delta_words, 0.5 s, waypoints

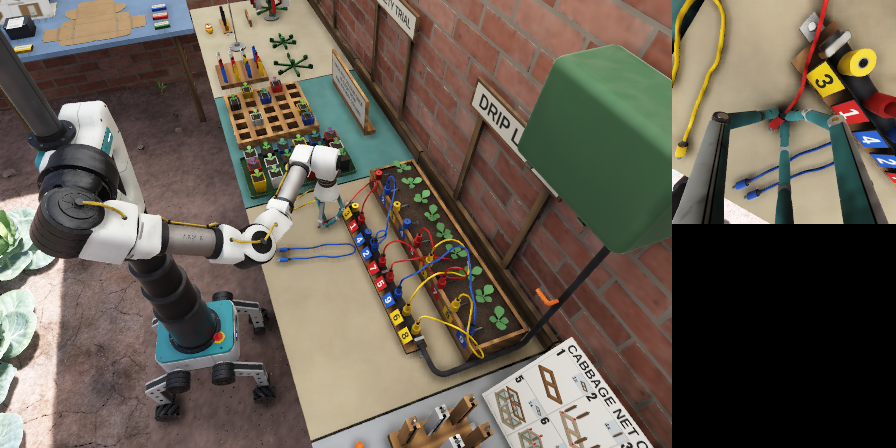R -41 1141 901, -2 100 -1, 59 0 -81, 9, tips 0 -16 199, 6 4 198, -8 6 198. Base. Camera 1156, -1 79 62, 100 1 0

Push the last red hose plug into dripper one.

R up 50 away 10 tipaway 0 open 1t500520493i480488490m520488490 B500500500
